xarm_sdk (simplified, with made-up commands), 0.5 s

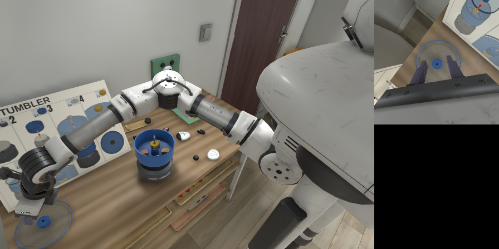R 498 625 75, 15 36 -92, 92 -38 0, 48. Base. Camera 59 410 671, 66 -40 -63, -46 -89 8
arm.set_servo_cartesian([498.1, 624.5, 75.2, 179.9, -23.3, 67.7])
arm.set_gripper_position(374)
base.move(0.0, 0.0, 0.0)

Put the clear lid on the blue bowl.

arm.set_servo_cartesian([491.1, 618.9, 45.1, 179.9, -23.3, 67.7])
